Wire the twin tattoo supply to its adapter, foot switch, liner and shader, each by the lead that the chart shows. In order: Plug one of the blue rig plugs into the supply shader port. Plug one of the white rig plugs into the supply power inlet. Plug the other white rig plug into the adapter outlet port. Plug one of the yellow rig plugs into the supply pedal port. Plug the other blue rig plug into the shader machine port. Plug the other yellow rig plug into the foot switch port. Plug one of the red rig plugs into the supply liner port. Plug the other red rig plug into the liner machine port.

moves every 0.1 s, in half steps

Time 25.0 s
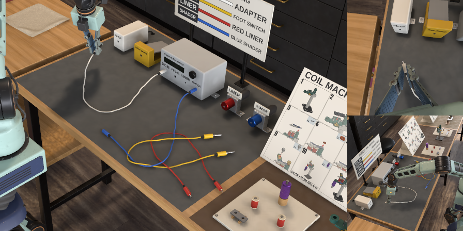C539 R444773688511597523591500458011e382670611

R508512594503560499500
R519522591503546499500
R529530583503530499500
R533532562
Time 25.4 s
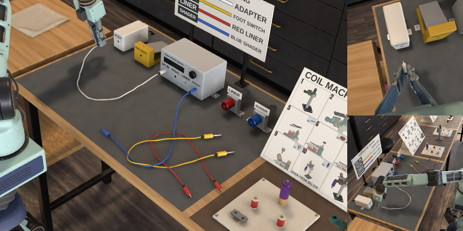C539 R447777707519597517571499429011e385691623

R529528541504504500500
R518514520
hold
R501500498
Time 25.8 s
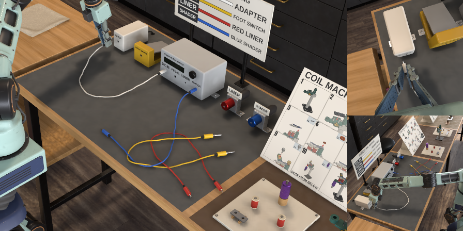C539 R450781713519596519569500428011e391697626

hold
hold
R514500499
R527500498e514512504
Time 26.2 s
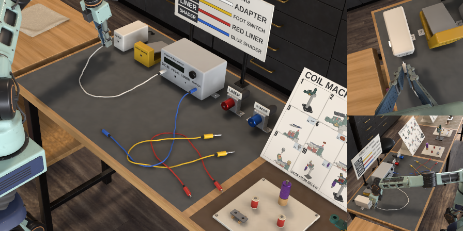C539 R451781712519596519570500428011e392697626

R526502499e516514505
R516502505e517510503
R509500508
R509500508
